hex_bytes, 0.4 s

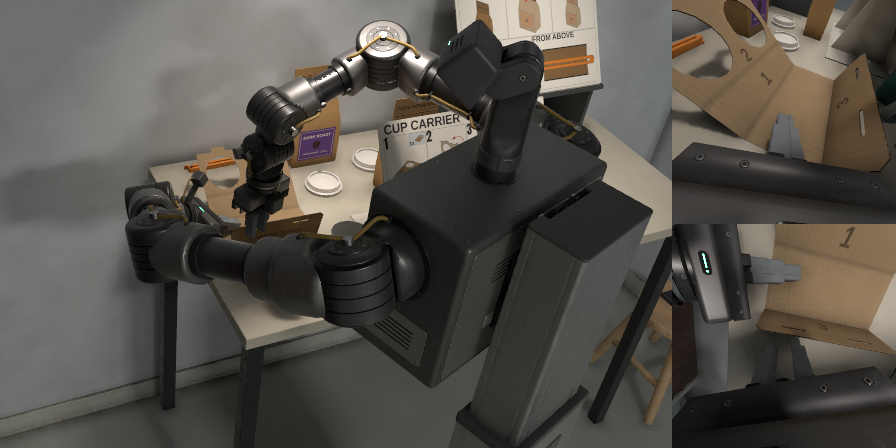R -23 1115 1424, -5 99 10, 64 -5 77, 20. L -71 1175 1507, 67 47 57, 64 1 -77, 0. Base. Camera 1191, 7 60 79, 99 -12 0

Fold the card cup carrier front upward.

7D981970A7C18EC810FFF800800800800800800FFF800800800
